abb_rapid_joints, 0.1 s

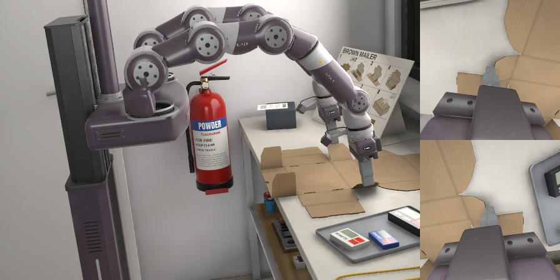R joints -1 71 6 64 -1 32 2, 601 -181 50, 13 -1 -99, 0 -100 1, 0. L joints -2 68 13 59 -2 32 3, 601 178 50, 13 1 -99, 0 -100 -1, 0. Torso joints 784. Base. Camera 160 -1659 676, 2 95 -30, 99 -6 -10
T_ROB_R: MoveAbsJ [-1.1,71.2,6.0,63.6,-1.4,31.7,2.4], vmax, fine, tool0;
T_ROB_R: g_MoveTo 0.0;
T_ROB_L: MoveAbsJ [-1.5,67.8,13.4,58.8,-1.8,32.5,2.8], vmax, fine, tool0;
T_ROB_L: g_MoveTo 0.0;
Set_torso [784.3];
Set_base [0.0,0.0,0.0];

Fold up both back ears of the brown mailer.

T_ROB_R: MoveAbsJ [-1.6,69.9,6.0,64.3,-0.3,32.4,2.1], vmax, fine, tool0;
T_ROB_R: g_MoveTo 0.4;
T_ROB_L: MoveAbsJ [-1.9,66.6,13.3,59.4,-0.7,33.4,2.4], vmax, fine, tool0;
T_ROB_L: g_MoveTo 0.4;
Set_base [-0.1,0.0,0.0];
